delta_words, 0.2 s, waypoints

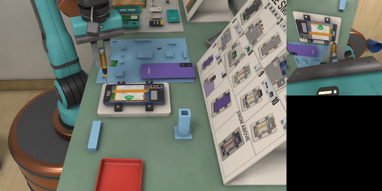R -115 388 576, 1 100 0, -95 0 -32, 15. Camera 1364, -2 66 75, 100 3 0

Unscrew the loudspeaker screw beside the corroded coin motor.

R up 3 cw 22 close 15
